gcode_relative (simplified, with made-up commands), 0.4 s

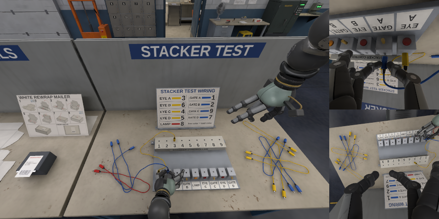R 443 -347 436, 0 0 -100, 0 100 0, 23, tips 0 -21 145, 23 103 129, 0 19 146, -23 103 129. L 371 -18 85, 77 -15 -62, 19 98 -1, 9, tips 0 15 145, 23 -78 145, 0 -12 146, -23 -77 145. Base. Head 0 45. Camera 134 -2 793, 71 0 -71, 0 -100 0

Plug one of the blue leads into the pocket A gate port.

T1 G91 G1 X-0.3 Y-0.2 Z0.1 A0.0 B0.0 C0.0 S22.9
T2 G91 G1 X0.4 Y-0.1 Z-1.9 A0.0 B0.0 C0.0 S0.0
